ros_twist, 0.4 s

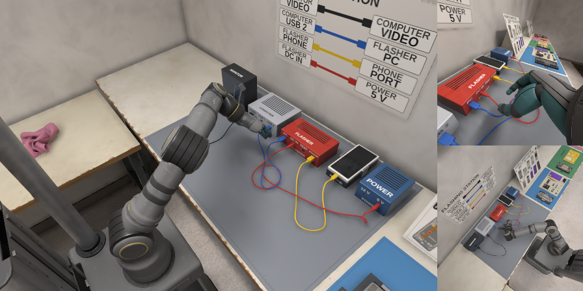R 570 82 124, 56 -1 -83, -2 -100 -1, 14, tips 13 21 104, 13 58 105, 6 37 62. Base. Camera 82 -457 796, 35 62 -70, 81 -58 -11

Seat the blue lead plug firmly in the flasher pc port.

twist: {linear: {x: -0.135, y: -0.006, z: 0.088}, angular: {x: 0.00, y: 0.00, z: 0.01}}
gripper: {position: 0.015}
thumb: {thumb_x: 0.000, thumb_y: 0.000, thumb_z: 0.000}
index: {index_x: 0.000, index_y: 0.000, index_z: 0.000}
middle: {middle_x: 0.000, middle_y: 0.000, middle_z: 0.000}
cmd_vel: {linear: {x: 0.000, y: 0.000}, angular: {z: 0.000}}
